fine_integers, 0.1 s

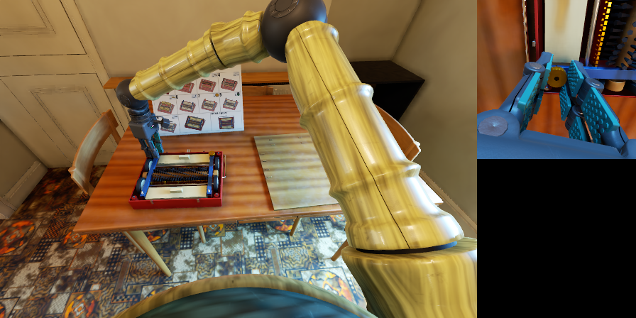R 739 223 861, 1 2 -100, -94 35 0, 21. Base. Head -8 44. Camera 131 -12 1373, 71 -11 -70, -15 -99 0
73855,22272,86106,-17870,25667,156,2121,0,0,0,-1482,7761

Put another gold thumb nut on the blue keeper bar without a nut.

73873,22263,85884,-17891,25690,158,0,-4,1,0,-1482,7761
